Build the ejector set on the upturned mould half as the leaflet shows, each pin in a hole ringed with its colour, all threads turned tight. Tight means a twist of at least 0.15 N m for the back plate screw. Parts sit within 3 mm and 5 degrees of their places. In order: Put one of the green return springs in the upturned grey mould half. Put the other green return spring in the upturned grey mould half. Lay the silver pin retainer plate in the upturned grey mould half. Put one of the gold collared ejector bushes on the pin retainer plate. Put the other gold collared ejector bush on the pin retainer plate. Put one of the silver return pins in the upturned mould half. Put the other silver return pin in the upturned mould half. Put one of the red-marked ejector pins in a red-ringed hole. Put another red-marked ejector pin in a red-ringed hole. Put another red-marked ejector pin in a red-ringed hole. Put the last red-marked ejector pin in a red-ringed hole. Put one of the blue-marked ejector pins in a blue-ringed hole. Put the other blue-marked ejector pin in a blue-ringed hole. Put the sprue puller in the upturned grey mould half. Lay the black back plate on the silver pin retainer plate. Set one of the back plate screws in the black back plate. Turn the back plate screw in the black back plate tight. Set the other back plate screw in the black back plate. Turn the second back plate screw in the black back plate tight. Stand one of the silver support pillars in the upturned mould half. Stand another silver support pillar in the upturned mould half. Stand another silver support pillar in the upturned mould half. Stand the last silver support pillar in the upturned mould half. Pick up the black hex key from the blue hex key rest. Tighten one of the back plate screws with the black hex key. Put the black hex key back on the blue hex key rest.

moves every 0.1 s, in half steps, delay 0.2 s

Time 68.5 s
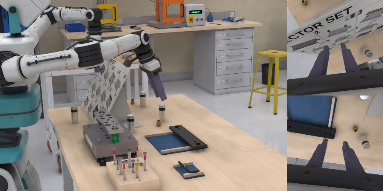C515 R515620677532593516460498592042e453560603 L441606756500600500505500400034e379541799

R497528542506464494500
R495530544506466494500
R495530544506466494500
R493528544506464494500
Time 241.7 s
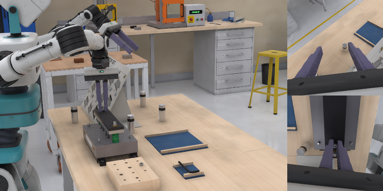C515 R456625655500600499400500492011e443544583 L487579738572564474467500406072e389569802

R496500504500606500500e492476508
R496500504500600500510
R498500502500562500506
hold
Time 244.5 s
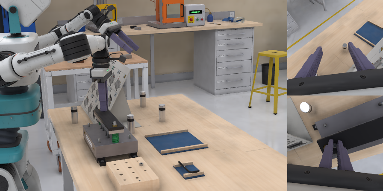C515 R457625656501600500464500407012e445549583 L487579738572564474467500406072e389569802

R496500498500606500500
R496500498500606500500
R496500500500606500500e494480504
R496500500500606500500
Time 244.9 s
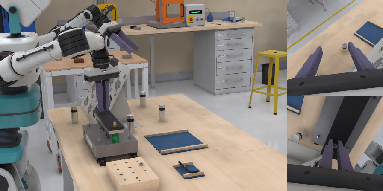C515 R457625656500600499412500453012e444546583 L487579738572564474467500406072e389569802

R496500502500608500500
R496500502500608500500e492478506
R496500504500606498500
R496500504500598498510
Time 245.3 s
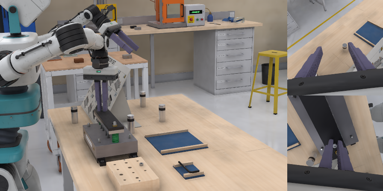C515 R456625655499600499405500533012e443543584 L487579738572564474467500406072e389568802

R498500502500562500505
hold
hold
hold
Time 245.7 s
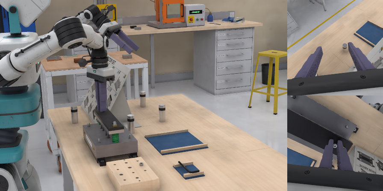C515 R455625656499600499439500579011e442539585 L487579739572564474467500406072e389569802

hold
hold
hold
R500500500502492500500
R502498500502454500500
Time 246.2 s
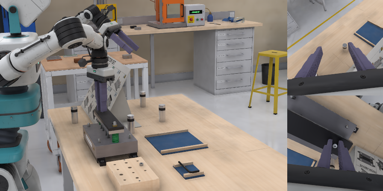C515 R455625656499600499439500579017e442539585 L487579738572564474467500406072e389569802

R504500498500414500500e504512496
R504502498498398500500
R504500500500394500500
R506500500500394500500
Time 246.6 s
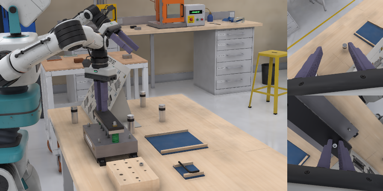C515 R455625656500600500415500553017e442540584 L487579738572564474467500406072e389569802

R506500500500394500500e506516496
R504500500500394500500
R504500502500394500500
R502500504500392500500e506514500
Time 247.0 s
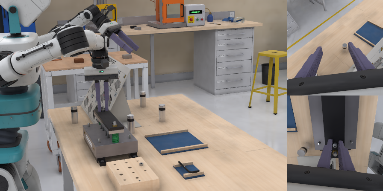C515 R457625656500600499403500475017e444545583 L487579738572564474467500406072e389569802

R502500504500392500500
R502500504500394500500
R502500504500402500483
R500500502500440500500
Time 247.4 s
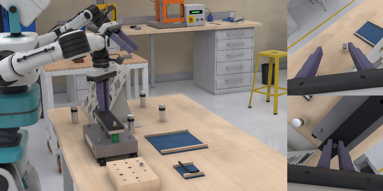C515 R457625656501600500453500412017e445549583 L487579739572564474467500406072e389568802

R500500500500480500500e498494502
hold
hold
hold
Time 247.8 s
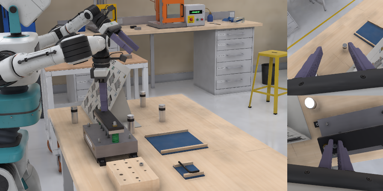C515 R458625657501600500498500400012e446551583 L487579739572564474467500406072e389569802

hold
hold
R496500498500544502500
R496500496500590502500
R494500496500606502500
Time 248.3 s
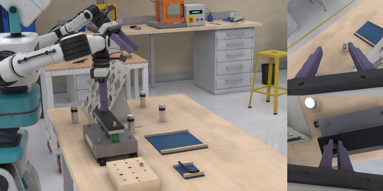C515 R458625657501600500493500400012e446550583 L487579739572564474467500406072e389569802

R494500498500608502500e494482502
R494500498500610502500
R494500500500610502500
R494500502500608500500e494480504
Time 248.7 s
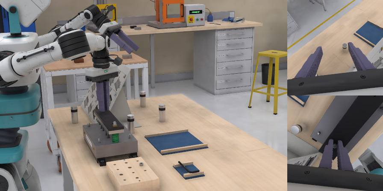C515 R457625656500600500424500435012e445548583 L487579738572564474467500406072e389569802

R494500502500608500500
R494500504502608500500
R496500504502608500500e490476504
R496500506502608500500
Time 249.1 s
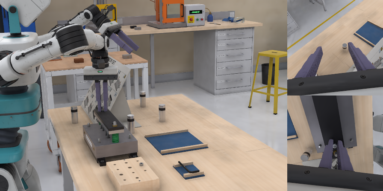C515 R456625655500600499401500512012e443544583 L487579738572564474467500406072e389568802

R498500506500602500500
R500500504500564500500
hold
hold
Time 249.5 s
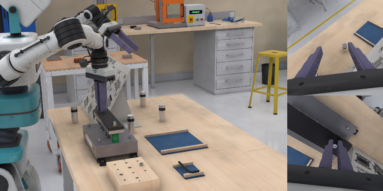C515 R455625656499600500437500578012e441539585 L487579739572564474467500406072e389569802

hold
R502500502500502498510
R502500502500494500505
R504500500500454500500
R504500500500414500500e506514494
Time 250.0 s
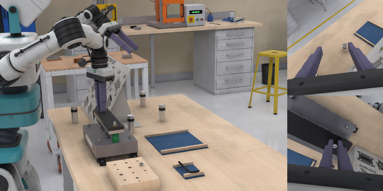C515 R455625656500600500439500579012e441539585 L487579738572564474467500406072e389569802

R504500498500396500500
R504500498500394500500
R504500498500394500500e506518494
R506500500500394500500
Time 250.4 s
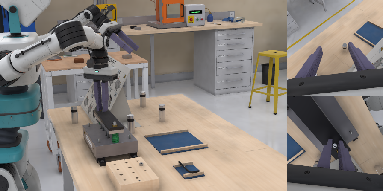C515 R456625656500600499406500535017e443542584 L487579739572564474467500406072e389568802

R504500502500394500500
R504500502500394500500e504516498
R504500502500392500500
R502500504500392500500
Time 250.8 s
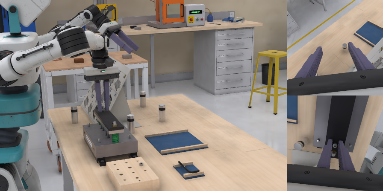C515 R457625656500600500415500447017e444547583 L487579739572564474467500406072e389569802

R502502504500394500500e506514502
R502500504500402500483
R500500504500438500500
hold
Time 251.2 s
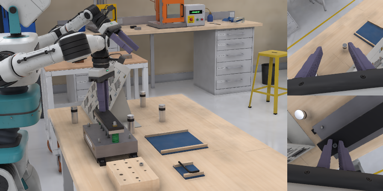C515 R457625656501600500471500404017e445550583 L487579739572564474467500406072e389569802

hold
hold
hold
R498500500500508500500
